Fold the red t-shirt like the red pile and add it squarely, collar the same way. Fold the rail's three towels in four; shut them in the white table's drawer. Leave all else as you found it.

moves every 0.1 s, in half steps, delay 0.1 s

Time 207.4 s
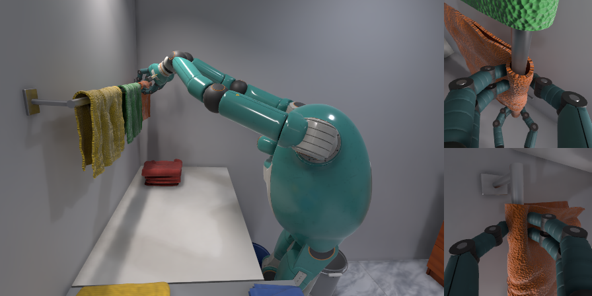C517 R408519576416553514554584507020t500482646i512519647m488518648e525519574 L413520532423548541445417493021t500520646i512482647m488482647e501521453

Rt500501499i500495499m500496498 Li500507499m500507499
Rt500506498i500494498m500493497 Li500507499m500507499
Rt500510497i500491497m500490497 Li500504499m500504499
Rt500513495i500490496m500489496 Lt500493498i500504498m500504498
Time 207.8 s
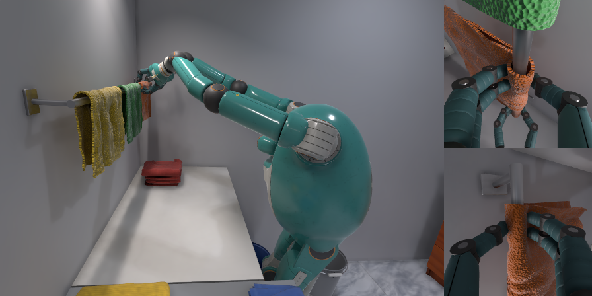C517 R408519576416553514554584507020t500481646i512518648m488518648e525519574 L414520532423548541444417494020t500521646i512484648m488484648e501521453

Lt500490497i500507497m500507497
Rt500512496 Lt500488496i500509497m500509497
Li500509497m500509497
Rt500511496 Lt500489496
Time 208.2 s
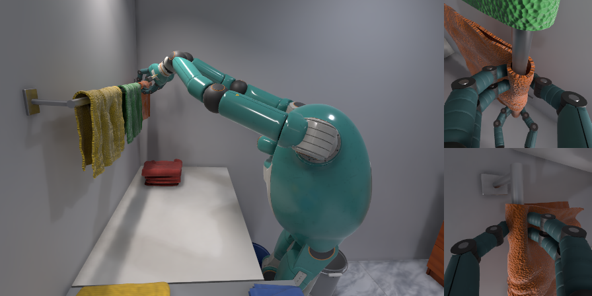C517 R408519576416553514554584507019t500483646i512519647m488518648e525519574 L413520532423548541444417494019t500519646i512483647m488484647e501521453

hold
hold
hold
hold
hold
